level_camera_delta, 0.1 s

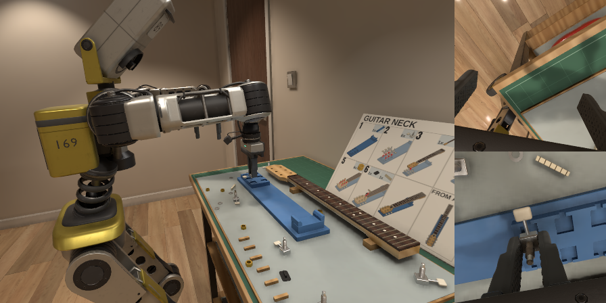R 70 327 902, 0 100 0, -27 0 96, 19. L -109 238 1206, 0 100 0, 88 0 -48, 110. Base. Camera 402, -2 26 97, 100 8 0

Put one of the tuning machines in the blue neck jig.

R501511500499499499481 L500500500 B500500500
